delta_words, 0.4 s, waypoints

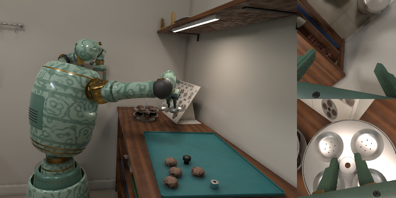R 169 300 1351, 23 87 44, 89 -1 -45, 30. L -362 209 1661, 0 100 0, -73 0 69, 110. Base. Camera 450, 1 19 98, 100 -6 0

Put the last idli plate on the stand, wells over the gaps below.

R left 96 up 36 away 107 ccw 1 close 10 L right 0 tipaway 0 B500500500
